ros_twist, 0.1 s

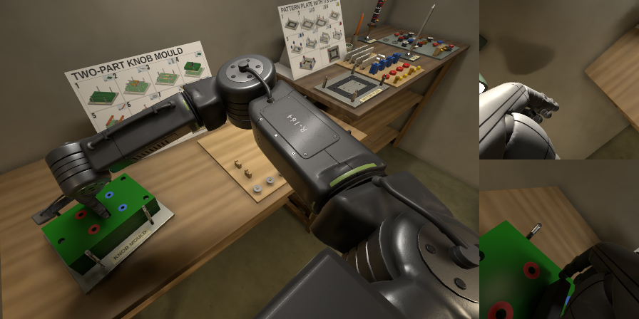R 541 34 98, -2 -1 -100, 97 24 -2, 46, tips 12 0 105, 12 79 106, 5 38 53, -8 36 47, -19 36 43. L 477 343 345, 0 0 -100, -100 0 0, 81, tips 13 10 103, 18 -89 104, 3 -90 105, -11 -90 102, -24 -88 86. Base. Head -38 46. Camera 117 -48 537, 55 -43 -72, -62 -78 0

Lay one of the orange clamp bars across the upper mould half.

right_twist: {linear: {x: 0.001, y: 0.004, z: 0.014}, angular: {x: 0.00, y: 0.00, z: 0.00}}
right_gripper: {position: 0.054}
right_thumb: {thumb_x: 0.000, thumb_y: 0.000, thumb_z: 0.000}
right_index: {index_x: 0.000, index_y: 0.000, index_z: 0.000}
right_middle: {middle_x: 0.000, middle_y: 0.000, middle_z: 0.000}
right_ring: {ring_x: 0.000, ring_y: 0.010, ring_z: -0.008}
right_little: {little_x: -0.001, little_y: 0.000, little_z: 0.022}
left_twist: {linear: {x: 0.000, y: 0.000, z: 0.000}, angular: {x: 0.00, y: 0.00, z: 0.00}}
left_gripper: {position: 0.081}
left_thumb: {thumb_x: 0.000, thumb_y: 0.000, thumb_z: 0.000}
left_index: {index_x: 0.000, index_y: 0.000, index_z: 0.000}
left_middle: {middle_x: 0.000, middle_y: 0.000, middle_z: 0.000}
left_ring: {ring_x: 0.000, ring_y: 0.000, ring_z: 0.000}
left_little: {little_x: 0.000, little_y: 0.000, little_z: 0.000}
cmd_vel: {linear: {x: 0.000, y: 0.000}, angular: {z: 0.00}}
head: {pan: 0.00, tilt: 0.00}
